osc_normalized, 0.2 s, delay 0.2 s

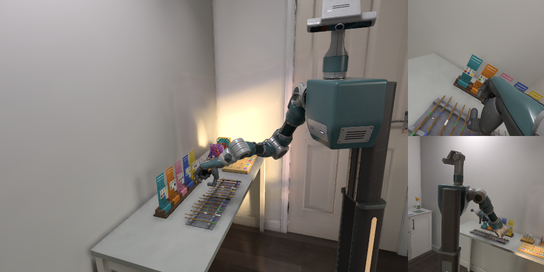R 507 -152 134, 29 7 -95, 89 -38 25, 14, tips 17 25 107, 17 65 108, 6 44 74, -10 40 66, -21 39 60. Base. Camera 523 851 625, -3 -96 -26, -100 4 -5

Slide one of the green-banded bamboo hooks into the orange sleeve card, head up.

[0.046, 0.099, -0.060, -0.068, 0.143, 0.354, 0.82, 0.001, 0.007, -0.003, 0.004, -0.014, -0.005, 0.005, -0.001, -0.008, -0.001, 0.000, -0.007, 0.000, 0.000, 0.000, 0.000, 0.000, 0.000]
